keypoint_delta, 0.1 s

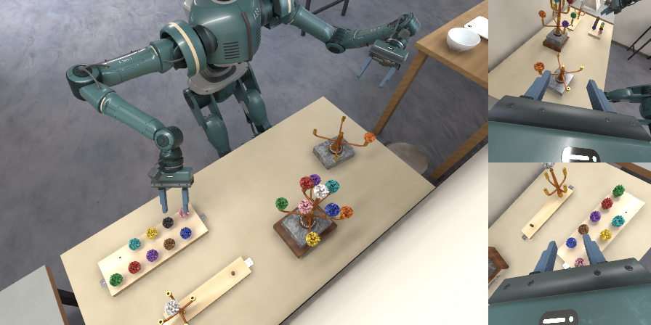R -221 771 327, 0 74 -67, -100 1 2, 50. L 411 674 747, -56 49 -67, -77 -1 64, 70. Base. Camera 945, -2 85 53, 100 3 0

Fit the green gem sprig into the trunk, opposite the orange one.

R471510464478501492479499509 L500500500 B500500500
